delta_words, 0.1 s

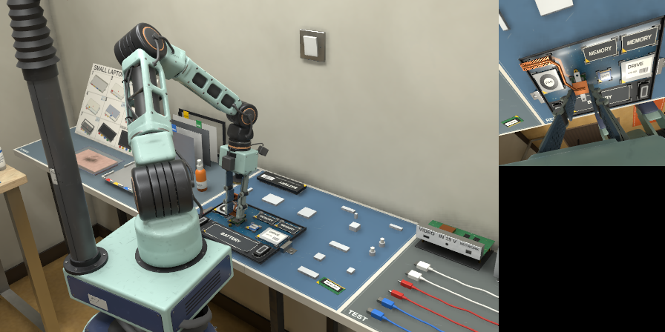R -91 817 1342, -13 98 -15, 75 0 -66, 31. Base. Camera 1655, -3 45 89, 100 6 0

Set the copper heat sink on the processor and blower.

R down 3 away 1 tipaway 0 close 8 B500500500
